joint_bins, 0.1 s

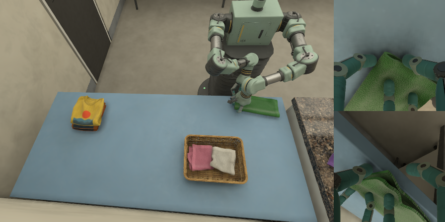R joints 93 9 -114 134 -164 116 168, 394 -43 807, 50 -9 -86, -17 96 -20, 57, tips 0 -36 146, 32 18 147, -32 18 147. L joints 96 0 -108 79 -103 88 -79, 489 -63 819, -6 0 -100, -62 -79 4, 44, tips 0 30 146, 26 -15 147, -26 -15 146. Torso joints 280. Base. Camera 1113 -409 1835, -49 -10 -87, -8 99 -7

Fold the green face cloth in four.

128 128 128 128 128 128 128 103 128 128 128 128 128 128 128 128 128 128 128 128 128 128 128 128 79 128 128 128 128 128 128 127 128 129 128 128 128 128
